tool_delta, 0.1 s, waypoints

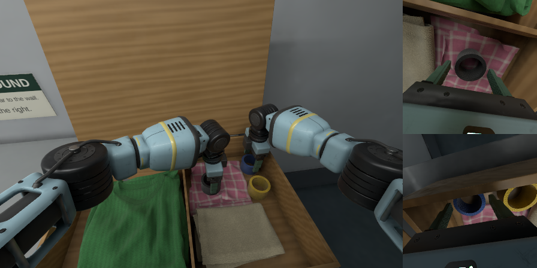R 195 542 490, -1 100 3, 16 4 -99, 84. L 34 536 398, 1 100 7, -12 -7 99, 84. Base. Head 0 40. Camera 605, 0 64 77, 100 0 0

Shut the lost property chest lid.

R500500485500500500500 L500500485500500500500 B500500500 E500501
